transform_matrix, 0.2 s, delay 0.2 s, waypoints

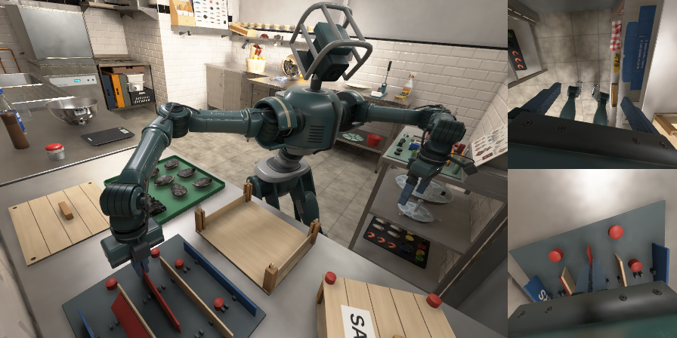R 219 -709 39, 1 0 -100, -19 98 0, 3. L 463 36 153, 0 0 -100, 0 -100 0, 110. Base. Camera 636 -716 543, -69 52 -51, 56 82 8
right matrix: -0.982 -0.190 0.005 0.219 -0.190 0.982 0.000 -0.709 -0.005 -0.001 -1.000 0.039; gripper: 0.003
left matrix: 1.000 0.001 0.000 0.463 0.001 -1.000 0.000 0.036 0.000 0.000 -1.000 0.153; gripper: 0.110
base: 0.000 0.000 0.000

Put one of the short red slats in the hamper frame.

right matrix: -0.980 -0.200 0.006 0.219 -0.200 0.980 0.000 -0.709 -0.006 -0.001 -1.000 0.058; gripper: 0.000
